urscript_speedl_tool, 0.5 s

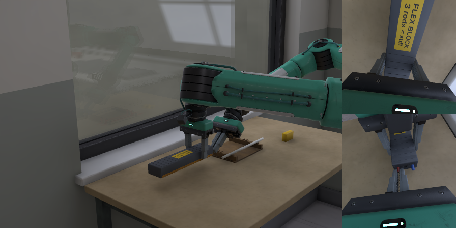R 135 566 1493, -54 62 -57, -73 0 68, 4. L 71 564 1449, 0 100 0, -73 0 69, 58. Base. Camera 626, -1 28 96, 100 3 0

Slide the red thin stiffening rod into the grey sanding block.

speedl(in_tool([0.000, 0.000, 0.002, 0.00, -0.01, 0.00]), a=5) # right
rq_move(218) # right
speedl(in_tool([0.000, 0.000, 0.000, 0.00, 0.00, 0.00]), a=5) # left
rq_move(144) # left
set_base([0.000, 0.000, 0.000])
